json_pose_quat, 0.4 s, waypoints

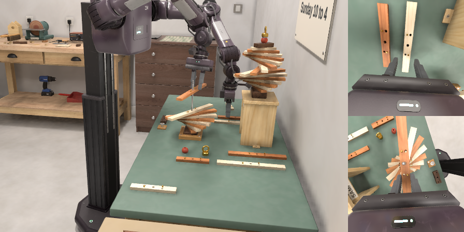R 430 -51 214, -1 -26 -96, -100 4 0, 23. L 536 124 53, 0 0 -100, 27 -96 0, 44. Base. Camera 924 -1475 627, -36 87 -34, 92 39 2
{"right": {"position": [0.430, -0.051, 0.214], "rotation": [0.097, 0.687, -0.714, 0.092], "gripper": 0.023}, "left": {"position": [0.536, 0.124, 0.053], "rotation": [0.000, 0.991, 0.137, -0.002], "gripper": 0.044}, "base": [0.000, 0.000, 0.000]}

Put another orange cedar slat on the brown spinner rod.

{"right": {"position": [0.430, -0.051, 0.152], "rotation": [0.096, 0.687, -0.714, 0.092], "gripper": 0.000}, "left": {"rotation": [0.000, 0.990, 0.141, -0.002]}, "base": [-0.001, 0.000, 0.000]}
